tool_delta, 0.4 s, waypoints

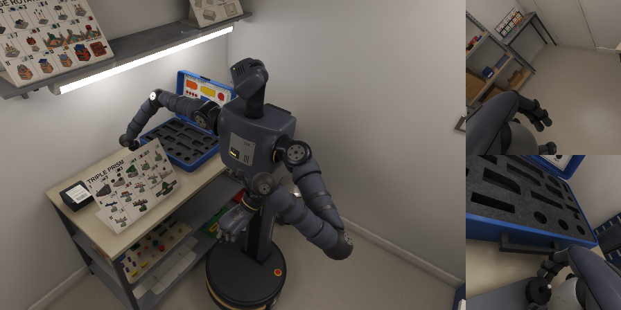R -460 1158 1317, 0 100 0, 94 0 33, 38, tips 15 20 124, 23 74 125, 6 72 126, -10 40 66, -21 39 59. L 8 807 565, 1 100 0, 86 0 51, 21, tips 15 -29 125, 24 -65 125, 7 -65 125, -10 -41 66, -21 -39 60. Base. Camera 1192, 1 64 77, 100 -2 0

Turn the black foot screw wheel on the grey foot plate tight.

R500500500500500479485t501515497i499492499m500490497r500500500l500500499 L500500500500500500501t500500500i500500500m500500500l499500499 B500500500
